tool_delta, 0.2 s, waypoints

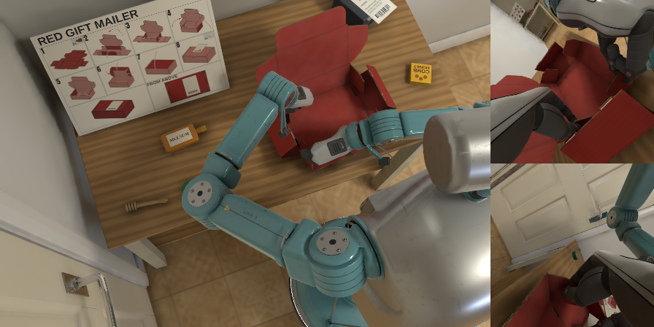R 172 1300 418, -39 88 27, -84 -22 -49, 0, tips 17 40 124, 17 51 125, 6 43 66. L 121 1291 530, -28 96 6, -87 -23 -44, 0, tips 14 -43 124, 16 -55 125, 6 -44 66. Base. Camera 2139, 1 96 29, 100 -1 0

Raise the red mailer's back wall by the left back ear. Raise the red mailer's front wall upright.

R487495511502499500501t502528486i505471484m500500498 L521496499496505502501t505472485i506529485m500500497 B500500500
